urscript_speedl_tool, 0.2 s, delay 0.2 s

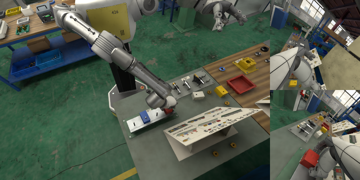R 143 802 378, 0 100 0, 93 0 38, 51, tips 13 17 134, 26 84 135, 7 84 136, -11 43 71. L 383 352 538, 35 38 -85, -91 -7 -41, 104, tips 9 10 133, 26 -112 135, 6 -113 135, -11 -43 72. Base. Camera 880, -7 84 54, 100 9 0

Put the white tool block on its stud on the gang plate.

speedl(in_tool([0.004, -0.004, -0.061, 0.00, 0.00, 0.00]), a=5) # right
rq_move(131) # right
set_thumb([0.000, 0.000, 0.000]) # right
set_index([0.000, 0.000, 0.000]) # right
set_middle([0.000, 0.000, 0.000]) # right
set_ring([0.000, 0.000, 0.000]) # right
speedl(in_tool([-0.077, 0.002, 0.044, -0.27, -0.33, 0.29]), a=5) # left
rq_move(51) # left
set_thumb([0.007, -0.035, -0.002]) # left
set_index([0.000, 0.036, -0.002]) # left
set_middle([0.000, 0.034, 0.000]) # left
set_ring([0.000, 0.000, 0.000]) # left
set_base([0.000, 0.000, 0.00])
